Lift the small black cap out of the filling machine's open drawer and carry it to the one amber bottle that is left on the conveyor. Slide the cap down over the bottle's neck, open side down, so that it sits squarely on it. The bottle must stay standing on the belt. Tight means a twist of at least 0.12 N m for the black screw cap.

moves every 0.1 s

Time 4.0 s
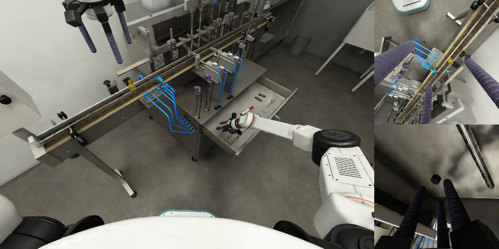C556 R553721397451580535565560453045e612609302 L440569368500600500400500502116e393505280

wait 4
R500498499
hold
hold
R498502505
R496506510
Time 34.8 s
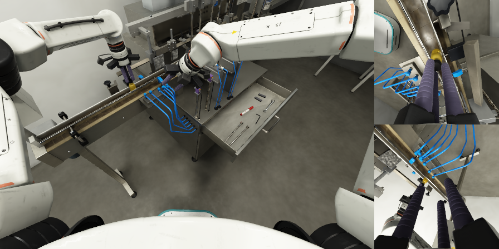C556 R480604373449579534565562455050e596527307 L424629408500600500450500587019e395546315

L500511498500545501500e496516503
L500511498500544500500e496516503
L500511498500544500500e496516503
L500511498500544500500e496517503
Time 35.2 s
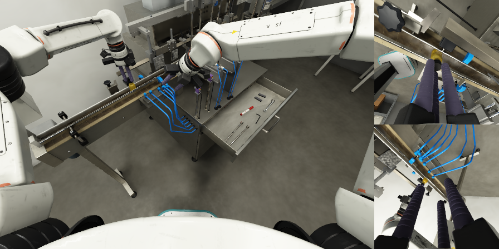C556 R480604373449579534565561455050e596526307 L424629408500600501515499599019e393550315

L500511498500544501500e497516503
L500511498500544500500e498516504
L500511498499544500500e498516502
L500511498499544501500e499516502
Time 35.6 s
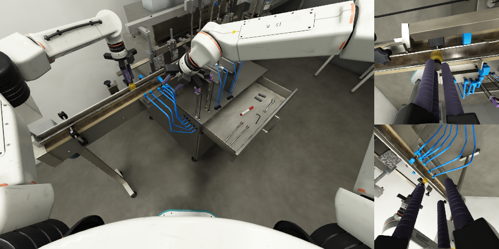C556 R480604373449579534565562455050e596527307 L424630408500600500572500569019e391555315

L500511498500544500500e498515502
L500511498500544500500e498516502
L500510498500544500500e499516503
L500510498500544500500e499516503
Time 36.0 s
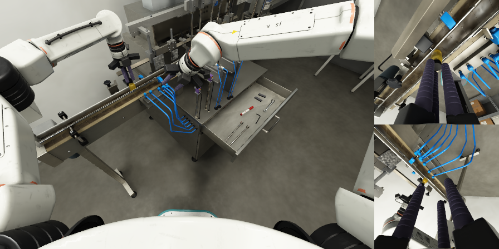C556 R480604373449579534565561455050e596526307 L424629408500600501599500510019e390559315

L500510498500541500500
L500510498500534501500
L500509498499525501500
L500505498499513500500
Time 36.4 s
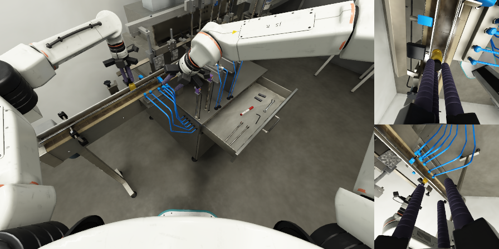C556 R480604373449579534565561455050e596526307 L424630408500600500592500461019e389562315

L500502498
L500501498
L500500498500500500512
hold
